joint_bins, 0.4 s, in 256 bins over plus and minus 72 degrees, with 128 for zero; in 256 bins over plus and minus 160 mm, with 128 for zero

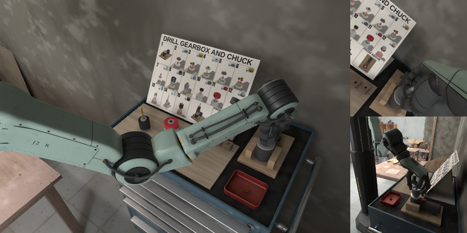R joints 35 41 72 24 -84 -38, 712 -326 124, 0 0 -100, 99 11 0, 38, tips 19 27 148, 31 84 150, 8 85 150, -13 51 68. Torso joints 780. Base. Camera 130 -502 711, 53 52 -67, 67 -74 -5

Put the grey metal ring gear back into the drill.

128 127 126 128 130 127 52 128 129 128 128 127 128 128 128 128 128 128 128 128 128 128 128
